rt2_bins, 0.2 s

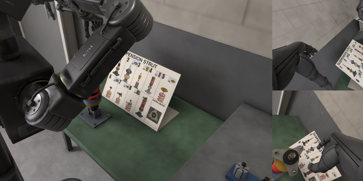R 381 109 456, 0 0 -100, 83 55 0, 29, tips 12 10 104, 12 68 105, 6 36 62, -8 34 55, -18 33 50. L 401 451 461, 41 -43 -81, -71 41 -57, 81, tips 13 10 103, 18 -89 104, 3 -90 105, -11 -90 102, -24 -88 86. Base. Camera -37 -694 835, 51 63 -59, 78 -63 0

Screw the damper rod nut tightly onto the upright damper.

0 116 140 124 128 128 146 190 128 128 128 128 128 128 128 128 128 128 128 128 128 128 128 128 128 128 128 128 128 0 128 128 128 128 128 128 128 128 128 128 128 128 128 128 128 128 128 128
